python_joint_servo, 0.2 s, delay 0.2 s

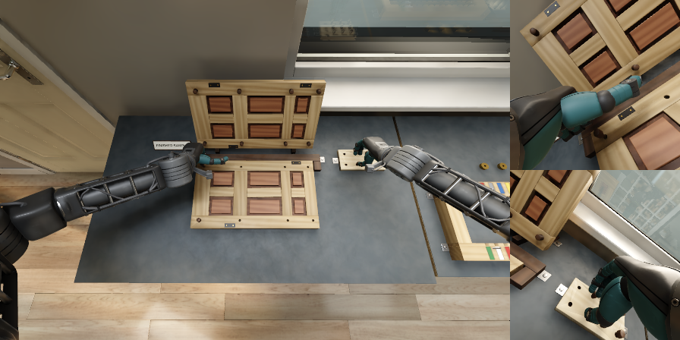R joints 49 69 -80 99 38 -37 53, 537 -374 79, 0 0 -100, 100 2 0, 26, tips 15 26 124, 24 67 125, 6 67 125, -10 40 66. L joints 57 49 -93 104 22 -56 79, 526 191 62, 1 0 -100, -100 1 -1, 0, tips 109 -41 66, 20 -42 64, 6 -41 64, -10 -38 59. Torso joints 427. Base. Head 0 69. Camera 216 0 785, 36 0 -93, 0 -100 0
right.servo_j([0.859, 1.202, -1.388, 1.733, 0.665, -0.648, 0.933])
right.gripper.move(0.026)
right.move_thumb(0.015, 0.026, 0.124)
right.move_index(0.024, 0.067, 0.125)
right.move_middle(0.006, 0.067, 0.125)
right.move_ring(-0.010, 0.040, 0.066)
left.servo_j([1.003, 0.863, -1.620, 1.815, 0.380, -0.974, 1.373])
left.gripper.move(0.000)
left.move_thumb(0.109, -0.041, 0.066)
left.move_index(0.020, -0.042, 0.064)
left.move_middle(0.006, -0.041, 0.064)
left.move_ring(-0.010, -0.038, 0.059)
torso.move(0.427)
base.move(0.000, 0.000, 0.000)
head.move(-0.001, 1.200)

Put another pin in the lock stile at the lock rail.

right.servo_j([0.799, 1.158, -1.392, 1.622, 0.615, -0.569, 0.957])
right.gripper.move(0.027)
right.move_index(0.024, 0.068, 0.125)
right.move_middle(0.006, 0.068, 0.125)
left.servo_j([1.003, 0.862, -1.620, 1.814, 0.380, -0.974, 1.373])
left.move_index(0.020, -0.041, 0.064)
head.move(0.000, 1.200)
